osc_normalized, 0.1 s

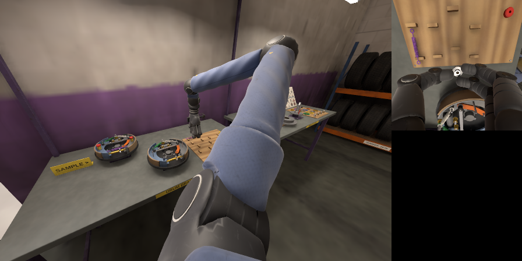R 285 -895 109, 0 -2 -100, -61 79 -1, 8, tips 0 -17 159, 15 17 161, -15 10 160. Base. Head -76 27. Camera 73 -99 577, 22 -86 -46, -97 -24 0

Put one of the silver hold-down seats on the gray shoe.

[0.058, 0.126, 0.047, -0.003, 0.002, -0.074, 1.00, 0.000, 0.000, 0.000, 0.000, 0.000, 0.000, 0.000, 0.000, 0.000, 0.000, 0.000, 0.000, 0.000, 0.000]
